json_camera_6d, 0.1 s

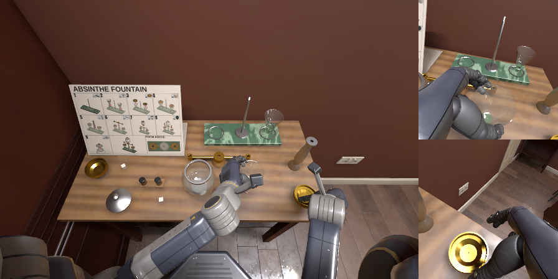R 366 193 660, -6 28 96, 99 -14 10, 95, tips 15 -8 124, 24 102 125, 6 102 125, -10 40 66, -21 39 60. L 132 110 633, 67 19 72, 36 76 -54, 65, tips 14 -8 124, 23 -90 125, 6 -85 125, -10 -43 55, -22 -41 51. Base. Head 0 54. Camera 734, 0 -59 -81
{"right": {"position": [0.366, 0.193, 0.660], "rotation": [-0.158, -0.949, 0.272, 0.986, -0.136, 0.100], "gripper": 0.095, "thumb": [0.015, -0.008, 0.124], "index": [0.024, 0.102, 0.125], "middle": [0.006, 0.102, 0.125], "ring": [-0.010, 0.040, 0.066], "little": [-0.021, 0.039, 0.060]}, "left": {"position": [0.132, 0.110, 0.633], "rotation": [0.644, -0.627, -0.439, 0.365, 0.756, -0.544], "gripper": 0.065, "thumb": [0.014, -0.008, 0.124], "index": [0.023, -0.090, 0.125], "middle": [0.006, -0.085, 0.125], "ring": [-0.010, -0.043, 0.055], "little": [-0.022, -0.041, 0.051]}, "base": [0.000, 0.000, 0.000], "head": [0.002, 0.941]}

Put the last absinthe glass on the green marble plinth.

{"right": {"position": [0.366, 0.193, 0.660], "rotation": [-0.158, -0.949, 0.272, 0.986, -0.136, 0.100], "gripper": 0.095, "thumb": [0.015, -0.008, 0.124], "index": [0.024, 0.102, 0.125], "middle": [0.006, 0.102, 0.125], "ring": [-0.010, 0.040, 0.066], "little": [-0.021, 0.039, 0.059]}, "left": {"position": [0.116, 0.064, 0.641], "rotation": [0.631, -0.652, -0.420, 0.409, 0.740, -0.534], "gripper": 0.050, "thumb": [0.016, -0.021, 0.123], "index": [0.023, -0.082, 0.126], "middle": [0.006, -0.083, 0.125], "ring": [-0.010, -0.044, 0.055], "little": [-0.021, -0.041, 0.051]}, "base": [0.000, 0.000, 0.000], "head": [0.005, 0.941]}
